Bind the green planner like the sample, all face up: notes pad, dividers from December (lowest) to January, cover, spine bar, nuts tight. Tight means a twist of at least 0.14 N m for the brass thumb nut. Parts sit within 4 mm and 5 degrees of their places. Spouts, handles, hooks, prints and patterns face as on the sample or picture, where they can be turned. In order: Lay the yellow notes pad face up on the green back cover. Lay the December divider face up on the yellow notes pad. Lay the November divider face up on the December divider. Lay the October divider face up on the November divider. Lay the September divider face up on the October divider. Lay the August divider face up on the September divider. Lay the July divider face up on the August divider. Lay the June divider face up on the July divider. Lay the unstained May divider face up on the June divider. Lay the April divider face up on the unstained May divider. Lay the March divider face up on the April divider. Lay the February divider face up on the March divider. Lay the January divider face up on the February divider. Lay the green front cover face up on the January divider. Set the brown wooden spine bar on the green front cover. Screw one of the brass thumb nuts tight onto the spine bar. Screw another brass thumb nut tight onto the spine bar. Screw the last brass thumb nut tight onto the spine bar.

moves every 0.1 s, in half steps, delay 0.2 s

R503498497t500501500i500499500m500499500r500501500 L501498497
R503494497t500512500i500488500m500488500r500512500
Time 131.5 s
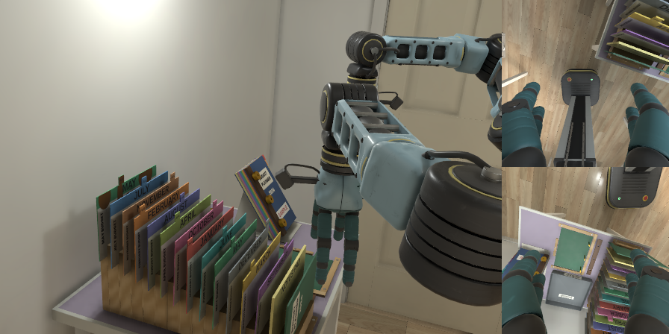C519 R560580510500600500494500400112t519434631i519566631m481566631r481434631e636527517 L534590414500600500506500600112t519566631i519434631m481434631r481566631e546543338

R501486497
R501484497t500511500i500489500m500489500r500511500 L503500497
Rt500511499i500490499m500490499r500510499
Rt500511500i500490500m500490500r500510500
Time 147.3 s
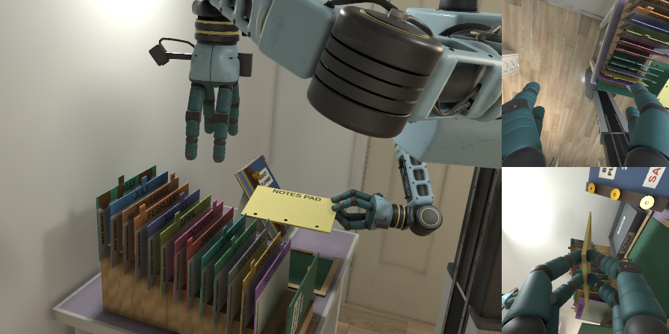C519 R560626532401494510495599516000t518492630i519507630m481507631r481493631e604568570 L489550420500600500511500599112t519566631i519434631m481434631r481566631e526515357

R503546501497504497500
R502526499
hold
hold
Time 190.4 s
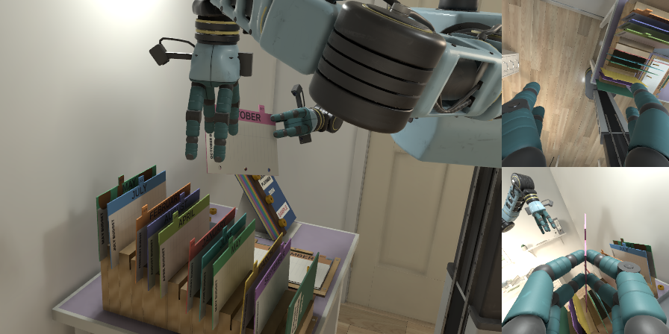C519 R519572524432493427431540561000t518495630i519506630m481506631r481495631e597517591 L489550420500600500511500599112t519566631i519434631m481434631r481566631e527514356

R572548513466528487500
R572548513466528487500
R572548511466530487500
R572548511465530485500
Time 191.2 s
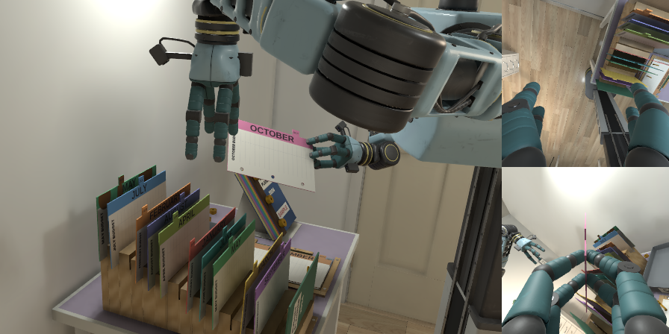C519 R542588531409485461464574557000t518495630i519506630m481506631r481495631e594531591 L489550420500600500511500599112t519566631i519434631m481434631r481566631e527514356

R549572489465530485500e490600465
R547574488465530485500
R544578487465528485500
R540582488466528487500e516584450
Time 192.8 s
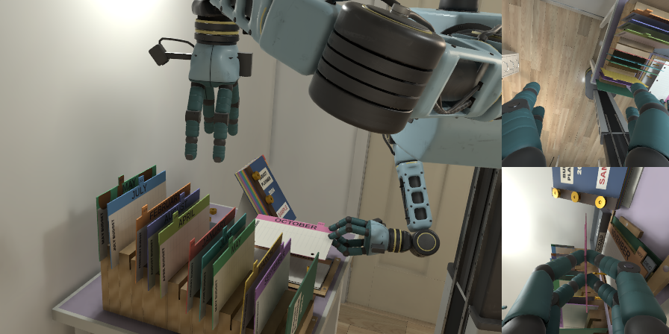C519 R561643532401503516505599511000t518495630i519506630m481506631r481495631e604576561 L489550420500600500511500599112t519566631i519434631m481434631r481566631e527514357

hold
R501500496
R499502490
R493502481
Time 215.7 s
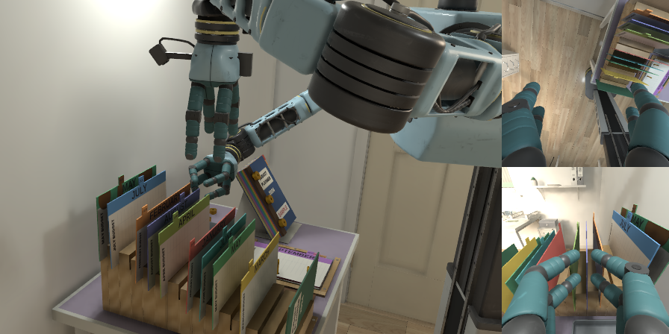C519 R478608510465521409407500536013t518486631i519515631m481515631r481486631e561556576 L489550420500600500511500599112t519566631i519434631m481434631r481566631e527514356

R499516490
R501510496
R501504497
hold
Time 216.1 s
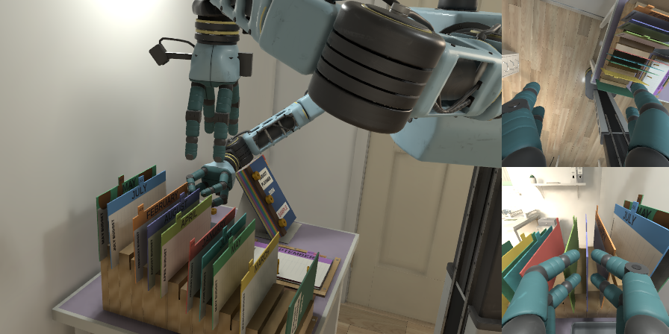C519 R477612508465521409407500536013t518486631i519515631m481515631r481486631e559559573 L489550420500600500511500599112t519566631i519434631m481434631r481566631e527514356

Rt500499500
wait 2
Rt500504500i500495500m500495500r500505500
hold
Rt500504500i500495500m500495500r500505500
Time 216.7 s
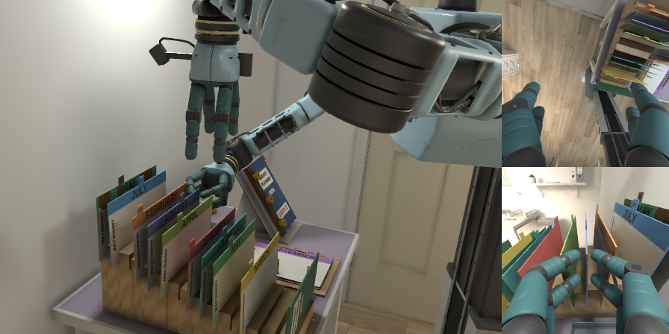C519 R477613508465521409407500536012t519486631i519515631m481515631r481486631e559559573 L489550420500600500511500599112t519566631i519434631m481434631r481566631e527514356

Rt500504500i500495500m500495500r500505500
Rt500504500i500495500m500495500r500505500
Rt500504500i500495500m500495500r500505500
R502494499t500504498i500493497m500493497r500507497
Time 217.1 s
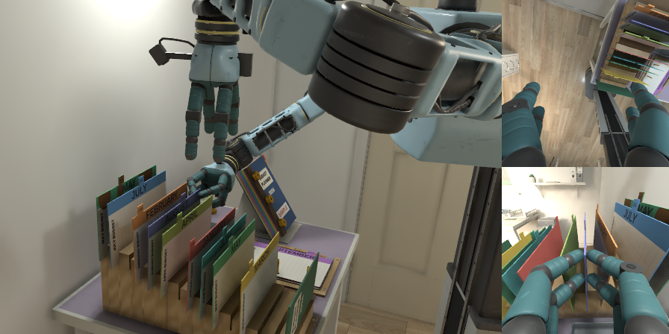C519 R477613507465521409407500536001t519492631i519509631m481509631r481492631e559559573 L489550420500600500511500599112t519566631i519434631m481434631r481566631e527514356

R502484499t500512493i500481488m500480488r500520488
R502464499t500520487i500470478m500469478r500530478
R504440499t500521486i500469477m500468476r500532476
R505416502t500520488m500469477r500531477
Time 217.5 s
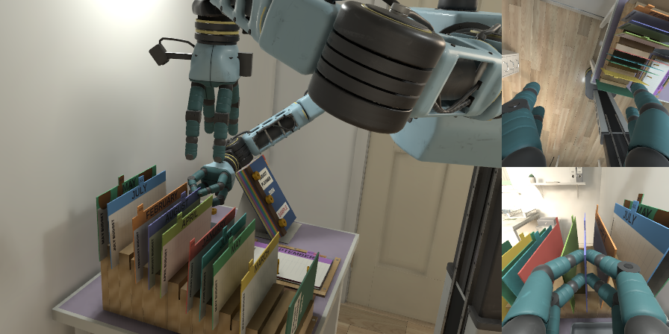C519 R477611508465521409407500536000t519494630i519506630m481507631r481494631e559559573 L489550420500600500511500599112t519566631i519434631m481434631r481566631e527514356

R506394506
R506376513i500470478
R510368516
R510366518
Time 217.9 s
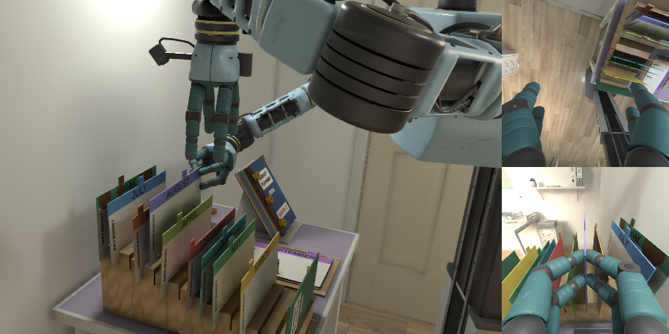C519 R477597508464522409407500537000t519494629i519506630m481506630r481495630e562552579 L489550420500600500511500599112t519566631i519434631m481434631r481566631e527514356

R515370520496500501500
R522386522493504498500
R536412525486510496500
R551444531480516492500
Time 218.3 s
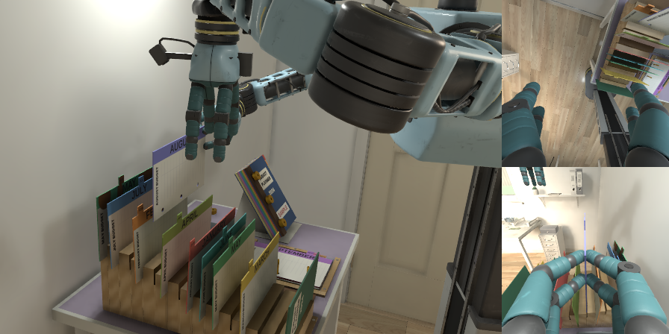C519 R479574512464521409407500537000t519494629i519506630m481506630r481495630e567541586 L489550420500600500511500599112t519566631i519434631m481434631r481566631e527514356

R567472534473522490500
R578494536468524486500
R583504537466526487500
R583508537465528485500
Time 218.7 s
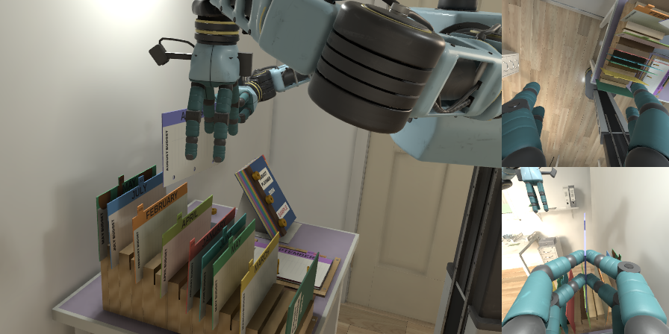C519 R487565517455513411412510546000t519494629i519506630m481506630r481495630e578533590 L489550420500600500511500599112t519566631i519434631m481434631r481566631e527514356

R583510537465530485500
R582514535465530485500
R583520531466530487500
R583530524466530487500
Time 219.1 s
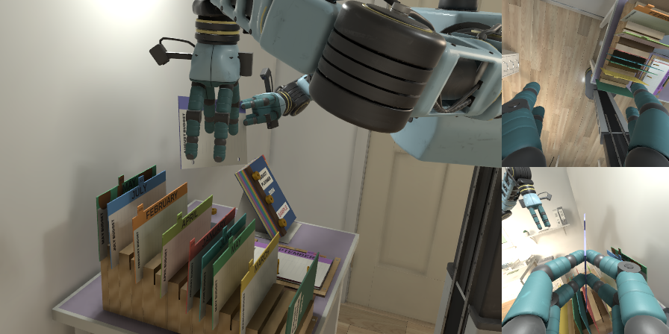C519 R501566524441500419422528556000t519494629i519506630m481506630r481495630e591523592 L489550420500600500511500599112t519566631i519434631m481434631r481566631e527514356

R583540520466530487500
R582546516463530485500
R582552512465530485500
R584554509465528485500
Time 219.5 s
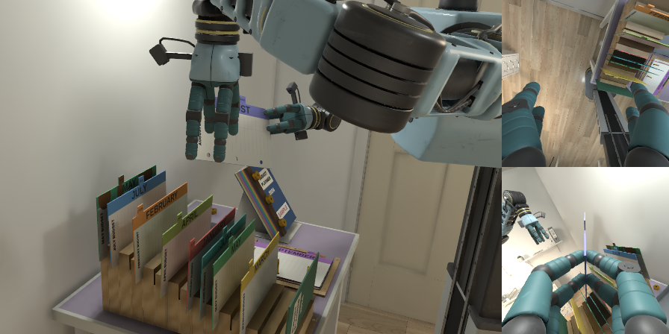C519 R515571529427491432437546562000t519494629i519506630m481506630r481495630e596516591 L489550420500600500511500599112t519566631i519434631m481434631r481566631e527514356

R585556506466528487500
R585556506466528487500
R585556506466530487500
R582558503465528485500
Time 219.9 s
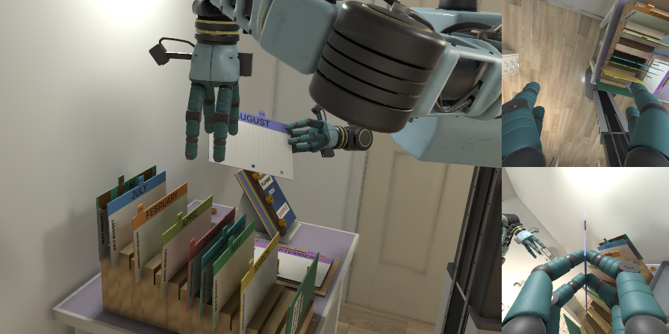C519 R529580531415486449453564560000t519494629i519506630m481506630r481495630e595520591 L489550420500600500511500599112t519566631i519434631m481434631r481566631e527514356

R578562500463528485500
R572566494463528485500e490592482
R566572490464530487500
R562576485466530487500
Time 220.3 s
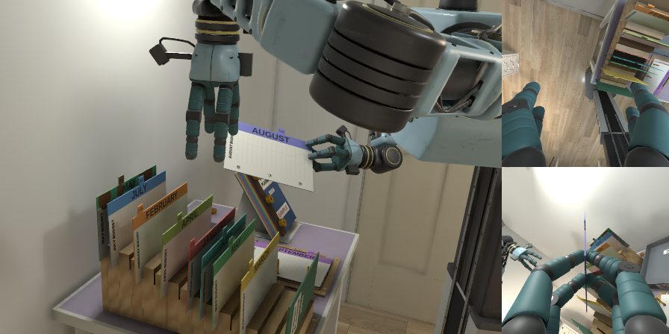C519 R542590533406485468469579553000t519494629i519506630m481506630r481495630e594532591 L489550420500600500511500599112t519566631i519434631m481434631r481566631e527514356

R560580483465530485500t500519489m500469477
R557582482465528485500
R552586484465528485500
R544594487466528487500e523584443
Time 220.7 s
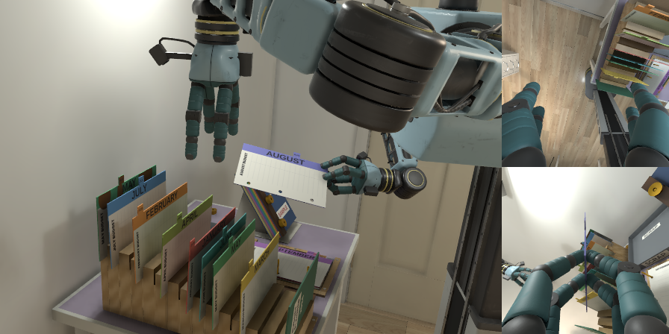C519 R552604532401489488485591539000t519494629i519506630m481506630r481495630e593549586 L489550420500600500511500599112t519566631i519434631m481434631r481566631e527514356

R533604493468528486500e538574440
R523612498470524487500e548566437
R514616504475522488500e540558433
R508610506482516489500e524554436
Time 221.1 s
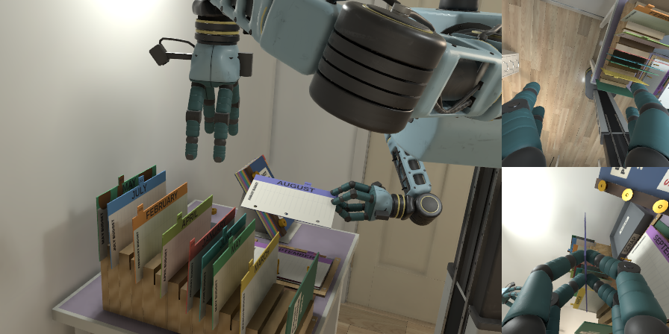C519 R559621531400496506498598522000t519494629i519506630m481506630r481495630e597564576 L489550420500600500511500599112t519566631i519434631m481434631r481566631e527514356

R503594503487512492500e509546442
R503570501
R502546499
R502528499
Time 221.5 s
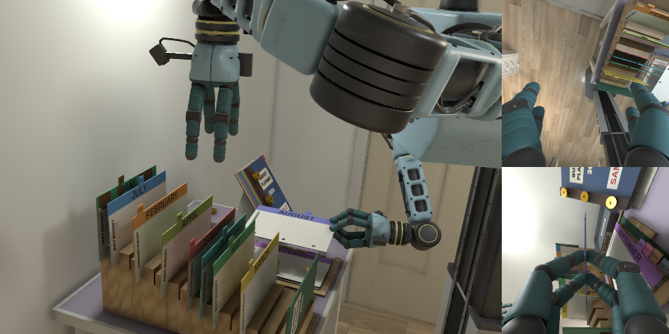C519 R561639532401502515504599511000t519494629i519506630m481506630r481495630e602574565 L489550420500600500511500599112t519566631i519434631m481434631r481566631e527514356

hold
hold
hold
hold
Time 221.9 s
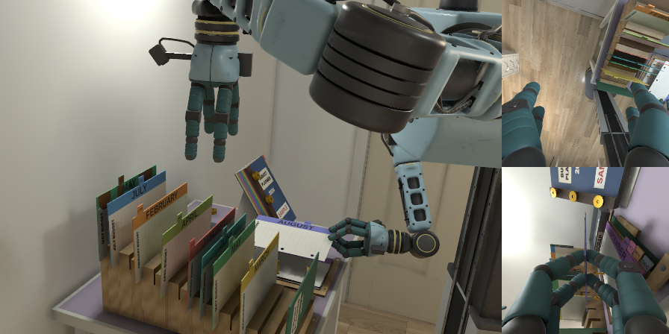C519 R560644532401503516505599510000t519494629i519506630m481506630r481495630e602577560 L489550420500600500511500599112t519566631i519434631m481434631r481566631e527514356

R501500496
R499502490
R493504481
R490508476
R490510476
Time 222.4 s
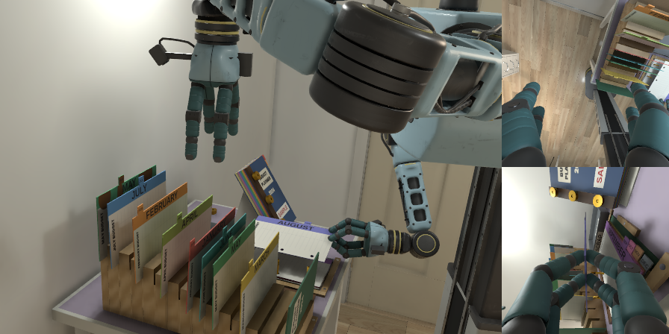C519 R560644531401504516505599510000t519494629i519506630m481506630r481495630e602577560 L489550420500600500511500599112t519566631i519434631m481434631r481566631e527514356

R494512483
R499514490
R501514496
R501514497t500518490m500468477r500531476
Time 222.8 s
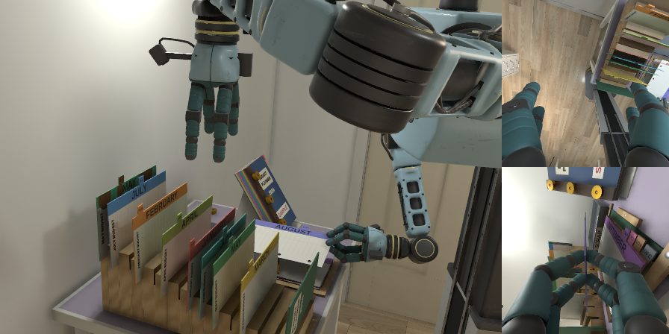C519 R558646528401503516505599510000t519494629i519506630m481506630r481495630e602579557 L489550420500600500511500599112t519566631i519434631m481434631r481566631e527514356

R502516499
R503520501495502498500
R503522501490502495500
R503524501485502493500
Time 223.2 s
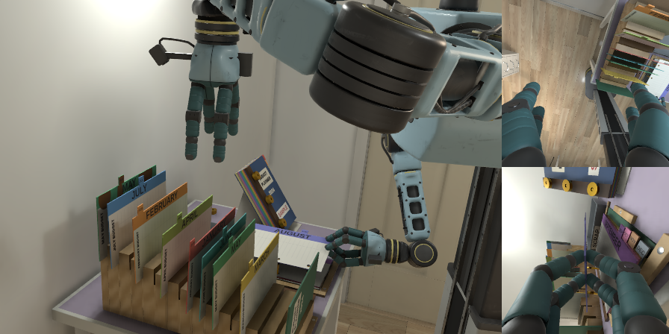C519 R558648527401503516505599510000t519494630i519506630m481506630r481495630e602580554 L489550420500600500511500599112t519566631i519434631m481434631r481566631e527514356

R503526501482500489500
R501520502483500481500
R501512502484500472500
R501504502488500470500
